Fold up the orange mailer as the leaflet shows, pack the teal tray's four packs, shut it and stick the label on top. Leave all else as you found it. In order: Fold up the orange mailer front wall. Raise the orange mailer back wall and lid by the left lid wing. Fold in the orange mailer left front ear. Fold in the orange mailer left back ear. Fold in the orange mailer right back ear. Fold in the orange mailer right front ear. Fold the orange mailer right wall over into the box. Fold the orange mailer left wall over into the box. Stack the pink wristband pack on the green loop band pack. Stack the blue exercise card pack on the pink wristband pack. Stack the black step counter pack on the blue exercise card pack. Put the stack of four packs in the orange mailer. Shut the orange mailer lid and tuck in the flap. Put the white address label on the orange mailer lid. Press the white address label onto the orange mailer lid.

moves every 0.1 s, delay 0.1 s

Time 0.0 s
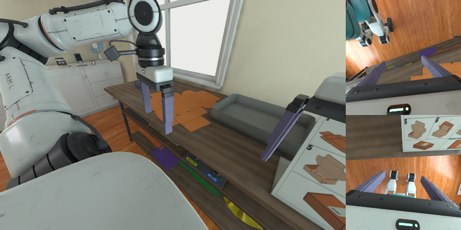C533 R561555275500600500557500418128e588498206 L487559328500600500443500582128e414506322 E556534

hold
E492500
E470500
E438500
E405501
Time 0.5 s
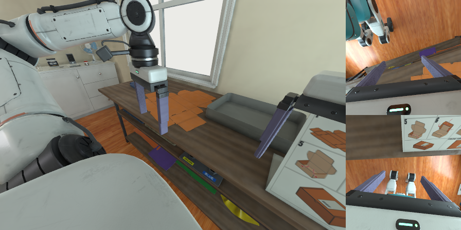C533 R557555279500600500562500422128e589498211 L481559327500600500438500578128e408506316 E552534

E378501
E360501
E353501
E358501
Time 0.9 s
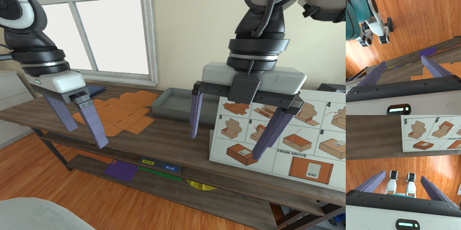C534 R524554300500600500593500463128e585498257 L434559303500600500407500537128e376506257 E522534

E375501
E402500
E437500
hold
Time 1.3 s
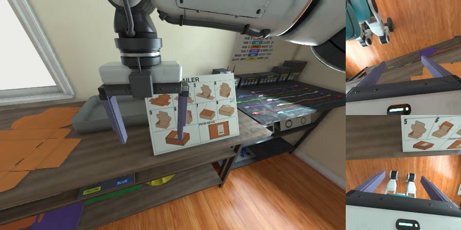C534 R485554301500600500599500515128e559498295 L405559259500600500401500486128e378506191 E492534

hold
hold
hold
hold
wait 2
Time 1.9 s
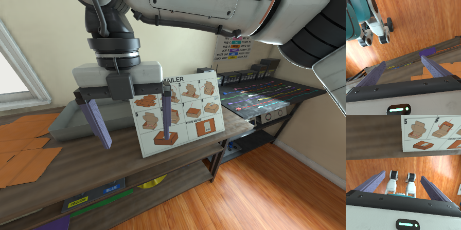C534 R480554300500600500598500522128e554498299 L403559252500600500402500478128e381506182 E488534

R500497500 L500497500
R500491500e500491500 L500491500e500491500
R500483500e500482500 L500483500e500482500
R500476500e500477500 L500477500e500477500
R500474500e500477499 L500474500e501476500
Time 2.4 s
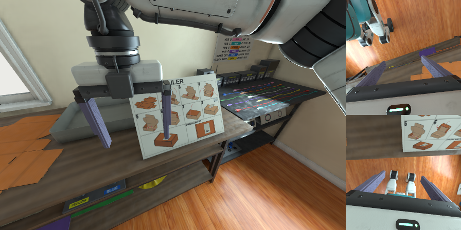C534 R480554300500600500598500522128e554498299 L403559252500600500402500478128e381506182 E488534

R500476500e500478499 L500475500e501477500
R500478500e500479500 L500478500e500479500
R500479500e500479500 L500480500e500480500
R500480500e500480500 L500481500e500480500
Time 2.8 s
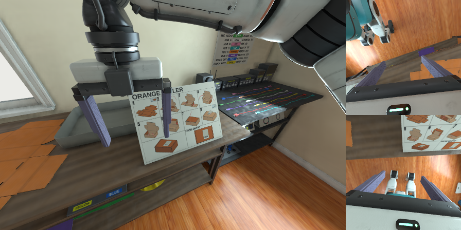C534 R480553300500600500598500522128e554498299 L403557252500600500402500479128e381505182 E488534

R500481500e500480500 L500481500e500480500
R500485500e501481501 L500484500e499482500
R500492500e501487502 L500492500e498489500
hold
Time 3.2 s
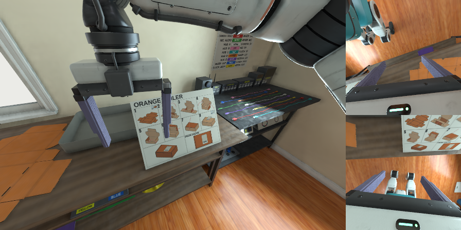C534 R480553300500600500598500522128e554498299 L403558252500600500402500478128e381505182 E488534

hold
L500499500
hold
hold
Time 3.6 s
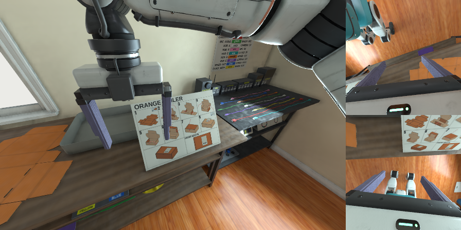C534 R480555300500600500598500522128e554498299 L403559252500600500402500478128e381506182 E488534

L500500501
L499501502501501500500
L498501505503503500500
L497502509504504500500e499502499
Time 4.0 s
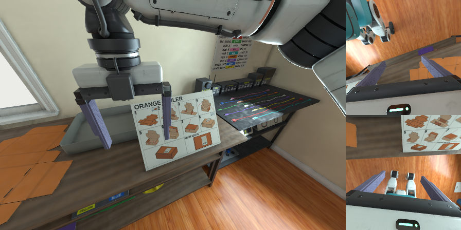C534 R480555300500600500598500522128e554498299 L403559253500600501402500480128e381506182 E488534

L496503512505505501500e500501499
L495504515507507502500e499504499
L494505519509510502500e497508498
L493504522510512502500e497508498
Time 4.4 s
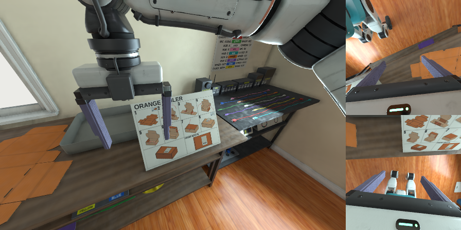C534 R480555300500600500598500522128e554498299 L401561258499599510401500489128e380508181 E488534

L493503525511513503500e496509499
L492503529513514505500e496510499
L492502532514516506500e495511498
L492500534515518507500e495512499
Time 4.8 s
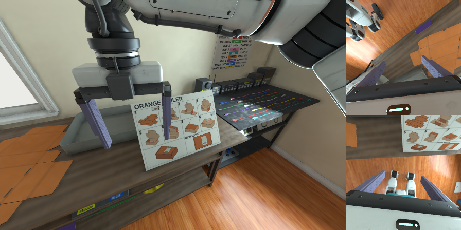C534 R480554300500600500598500522128e554498299 L398562270497596528401494510128e378512181 E488534

L492497536516520509500e495513499
L494495538518522512500e495514499
L496492540519523514500e494515500
L498488541520525517500e494516501
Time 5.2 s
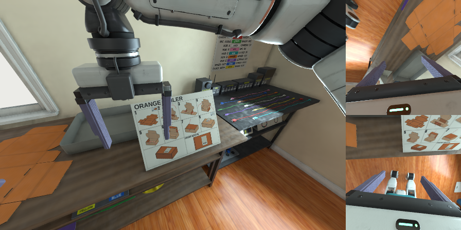C534 R480554300500600500598500522128e554498299 L395561286496586551411474536128e376517181 E488534

L501485541521526519500
L506481541522527522500
L511476540523527525500e494516505
L517473537524528528500e494517507
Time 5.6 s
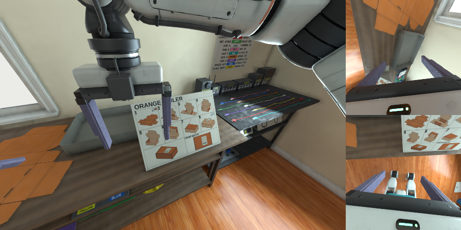C534 R480555300500600500598500522128e554498299 L396554304498565576443437553128e373524182 E488534

L524469534526528530500e494517507
L531466529528528532500e495515507
L539463524530527533500e495515511
L538462522530522523500e494515514
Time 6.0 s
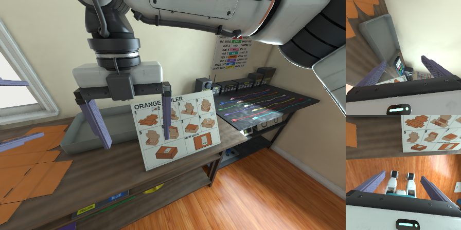C534 R480554300500600500598500522128e554498299 L407541318512533594501406533128e370532186 E488534

L525471520522513500500e494514515
L508484517511506480500
L501493515504504472500
L501498513501505471500
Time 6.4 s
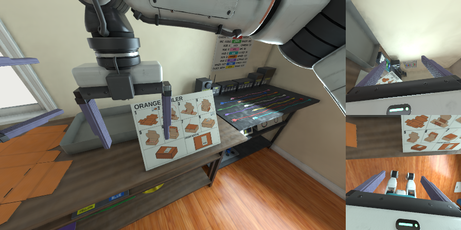C534 R480554300500600500598500522128e554498299 L416530326528505596499400505128e368538192 E488534

L504502511499507472500
L506506509497508474500
L509511507495510475500
L512515505493511475500
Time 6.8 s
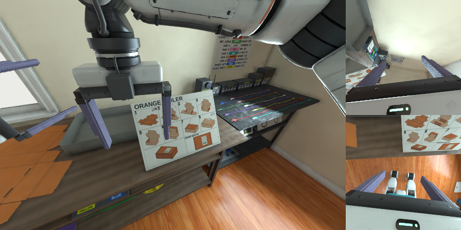C534 R480554300500600500598500522128e554498299 L418532331539494592460409510128e367541197 E488534

L514519503490513477500
L516523500488515479500
L521527496486517480500
L528514487493519490500
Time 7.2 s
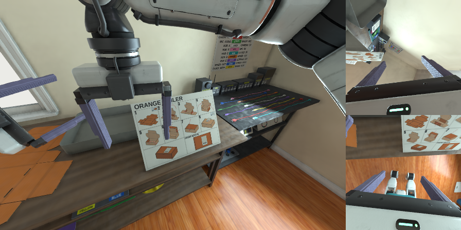C534 R480554300500600500598500522128e554498299 L425541331554491584437430533128e366544202 E488534

L530482474512519511500
L528460465529516527500
L525456461536513533500
L522463459537511533500
